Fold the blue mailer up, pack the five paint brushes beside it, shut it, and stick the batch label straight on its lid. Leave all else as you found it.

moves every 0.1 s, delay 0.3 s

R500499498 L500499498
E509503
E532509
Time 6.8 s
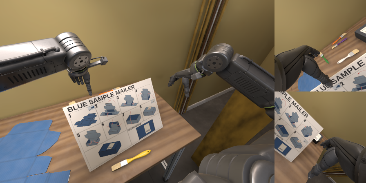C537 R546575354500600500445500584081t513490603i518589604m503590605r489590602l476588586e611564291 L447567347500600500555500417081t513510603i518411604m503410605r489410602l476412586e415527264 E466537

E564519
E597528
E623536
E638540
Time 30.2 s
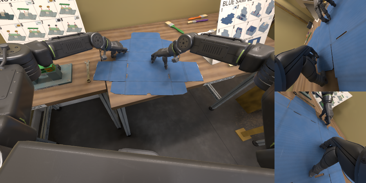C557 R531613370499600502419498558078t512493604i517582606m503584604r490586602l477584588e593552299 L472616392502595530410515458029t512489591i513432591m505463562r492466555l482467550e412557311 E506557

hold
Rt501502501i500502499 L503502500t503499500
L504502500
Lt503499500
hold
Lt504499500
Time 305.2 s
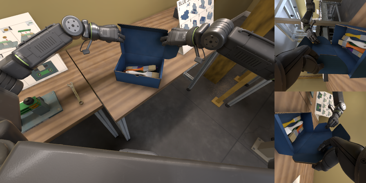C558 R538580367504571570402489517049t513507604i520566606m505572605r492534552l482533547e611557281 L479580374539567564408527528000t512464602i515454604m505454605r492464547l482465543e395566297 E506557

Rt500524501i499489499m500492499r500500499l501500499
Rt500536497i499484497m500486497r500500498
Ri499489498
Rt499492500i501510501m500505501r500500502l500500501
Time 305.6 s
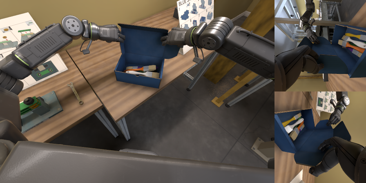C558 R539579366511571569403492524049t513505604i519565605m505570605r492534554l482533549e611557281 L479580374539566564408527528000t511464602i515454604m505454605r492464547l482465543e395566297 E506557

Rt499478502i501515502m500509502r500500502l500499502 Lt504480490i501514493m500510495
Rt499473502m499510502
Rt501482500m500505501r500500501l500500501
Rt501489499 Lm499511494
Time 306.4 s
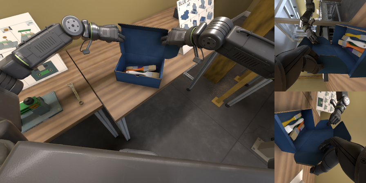C558 R539579366511571569403492524060t512498604i520570605m506572605r492534555l482533550e611557281 L479580374539567564408527528000t511464602i515455604m506454604r492464547l482465543e395566297 E506557

R500500497500503500500t501507501m499500500
R499500496500507501500t501508500m500499500
R498500495501509502500t501507500
R498500495501510503500t500501500i500498500m500498500
R498500494501510503500t500498500i500493500m500493500
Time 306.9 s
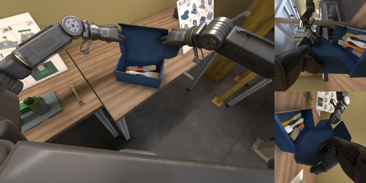C558 R539580366513571569404492526056t513502604i520570605m505572605r492534555l482533550e610557281 L479580374539567564408527528000t511464602i515455604m506454604r492464547l482465543e395566297 E506557

R498500494501509502500i500490500m500489500
R498499494502508502500t501509500i500499500m500498499
R498499495502508502500t501521499i499497500m500497499r500500498l501500498
R498500495502508502500t502531495i499494498m500495497 Lm498512493
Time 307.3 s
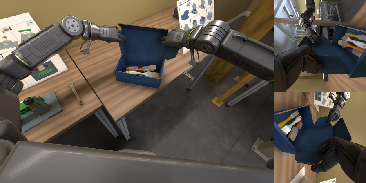C558 R538580364518571568407490535052t512504604i520568605m505569605r492534555l482533550e610558281 L479580374539567564408527528000t511464602i515455604m506454604r492464547l482465543e395566297 E506557

R497500495502507502500t502527494i499491498m500492497r500500497
R497500495502505502500t502514497i500495499m500496499l501500498
R497500495502503502500i500497500m500496500r500500498
R497500494502501502500i500499500m499496499r500500498l500500498
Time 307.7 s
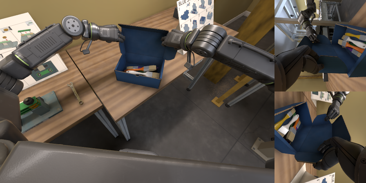C558 R538580363523571567411487544030t512520604i519562605m505563604r492534554l482533548e609560282 L479580374539567564408527528000t511465602i515455604m506454604r492464547l482465543e395566297 E506557

R497499494502500502500t502506498i500498500m500497499r500500498l500500498
R497500494501500502500t502511496i500496499m500496499r500500498
R497500494501501502500t503518493i499488497m500488498r500500498l500500498
R498500495501501502500i499488497r500500498
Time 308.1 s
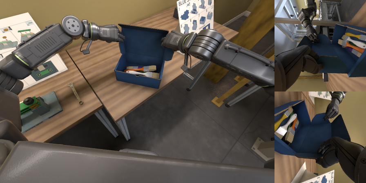C558 R537580361524570568413484547014t512531601i519556604m505558603r492534551l483533546e609562282 L479580374539567564408527528000t511465602i515455604m506454604r492464547l482465543e395566297 E506557

Ri499491498m499486496r500501498l500501499
Ri500494499m499485495l500501499
Rt502511496i500496500m499487496
Rt502508497i500498500m499489497r500501499l500501499
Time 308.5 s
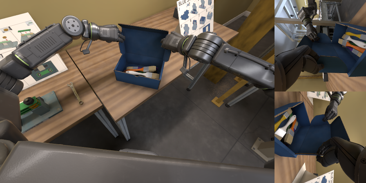C558 R535580360522569569414481547003t513536600i518547602m506556604r492534549l482533544e609563281 L479580374539567564408527528000t511465602i515456604m506454604r492464547l482465543e395566297 E506557

R501500499500500500500t502503500i500501501m499492498
Rt502499500i500503501m499495498
R501500500t502498501i501505501m500496498r499501500
Rt502498501i501503501m500497499l500500501
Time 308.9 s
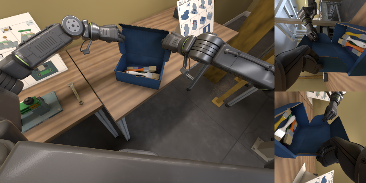C558 R536580360522569569414480547002t512534602i519545603m505554605r492535547l482535543e610563281 L479580374539567564408527528000t510465602i515456604m506454604r492464547l482465543e396566297 E506557

Rt502499501m500498500r500500501
Rt502499501i500501501m500499500r500500502l500499502
Rt502498500i500501500r500499503l501499502
R500500499t502501500r500499503l501499503
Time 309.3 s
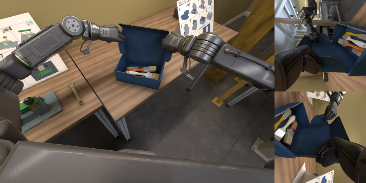C558 R536580360522569569414480547008t512530603i519549604m505553605r491536547l482535543e610563281 L479580374539567564408527528000t510465602i515456604m506454604r492464547l482465543e395566297 E506557

R499500500501497500500t502508497i500498499m500498499e502496499 Lt505481491i502510495m498511494
R499500500501493501500r500500499l500500499 Lt505482492i502509496m498510494
R498500501501490502500t501506498i499497499m500496499 Lt505483493i502508497m499509495
R498499501501489502500 Lt505484493i501506498m500508496
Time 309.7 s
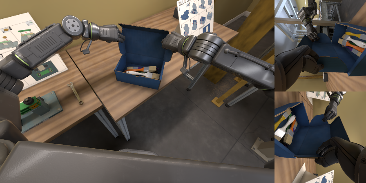C558 R536580360522569569414480547011t512528604i520550605m505552605r492535551l482534546e610563281 L479580374539567564408527528000t510465602i515456604m506454604r492464547l482465543e395566297 E506557

R497499502501489502500t501506499i500498500m500496499r500501498l500501498 Li500505498
R497499502501489502500t501509498i500498500 Li500504498m499509495
R497499502501489502500t501511496i500497499m499497498r500501498 Lt504485493m500508495
R497499502501489502500t501513495i499497498m499496498
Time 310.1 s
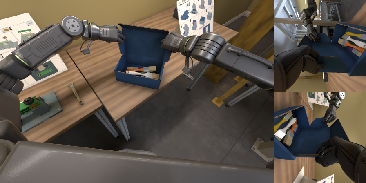C558 R535580361513569572410478537006t513530603i519547604m505549604r492535549l482534544e611561279 L479580374539566564408527528000t511465603i520455604m505454605r492464547l482465543e395566297 E506557

R499500504501489501500t501513495i499496499m499495498 L500499500m500508496
R500499507501489501500t501512495i499497499 L501499501
R501499509501489501500t501513495i500495499m500493498 L501499502t504486494
R502499510500489502500i500494498m500493497 L502499503
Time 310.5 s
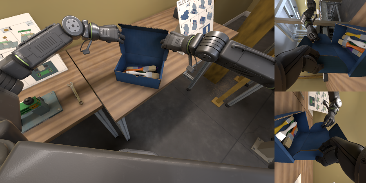C558 R533580362502568573406476524000t513534602i519545603m505548603r492536547l482535543e612559278 L479580374539567564408527528000t511464602i520454604m505453605r492464547l482465543e395566297 E506557

R502500511500489501500 L502499503
R502500511500489501500t501514494m500493497e496492506 L502500503500501500500
R502500512501489501500i498494497e493499509 L501500503
R502499512501489501500e492506509 L501500503
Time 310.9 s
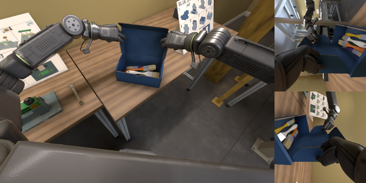C558 R533580365492568573404475513000t513534602i519544603m505547604r492536547l482535543e612557279 L479580375539567564408527528000t512464602i520454604m505453605r492464547l482465543e396566298 E506557

R501500511501489501500i498493497e490514510 L501500504t504487494i498507497
R501499510500489501500e489516510 L501499504
R500499506500492501500e492511507
hold
